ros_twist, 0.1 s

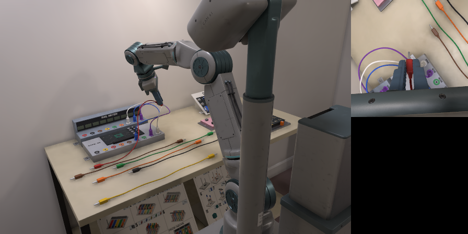R 588 -22 178, 3 -39 -92, -83 50 -24, 11. Base. Camera -393 517 570, 78 -49 -39, -55 -84 -5

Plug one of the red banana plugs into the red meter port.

twist: {linear: {x: 0.087, y: 0.173, z: 0.028}, angular: {x: 0.38, y: -0.41, z: -0.40}}
gripper: {position: 0.000}
cmd_vel: {linear: {x: 0.000, y: 0.000}, angular: {z: 0.00}}
